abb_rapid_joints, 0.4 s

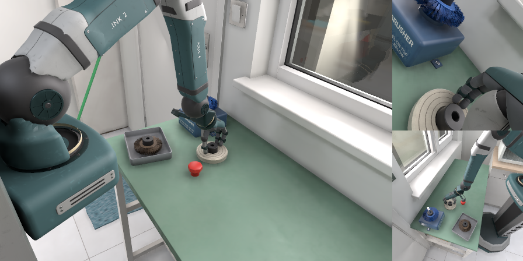R joints 5 53 117 -27 0, 567 -29 39, 0 0 -100, 100 -9 0, 52, tips 15 13 124, 21 80 125, 4 81 125. Torso joints 711. Camera -122 -455 625, 68 49 -55, 60 -80 3
MoveAbsJ [5.0,52.9,116.7,-26.6,0.0], vmax, fine, tool0;
g_MoveTo 52.4;
Set_thumb [14.6,13.2,124.0];
Set_index [21.4,80.4,125.2];
Set_middle [4.4,80.8,125.2];
Set_torso [711.3];

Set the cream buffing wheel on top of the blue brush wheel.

MoveAbsJ [5.1,52.9,116.7,-26.7,-0.1], vmax, fine, tool0;
g_MoveTo 30.0;
Set_thumb [14.7,25.2,124.0];
Set_index [21.4,68.4,125.2];
Set_middle [4.4,68.8,125.2];
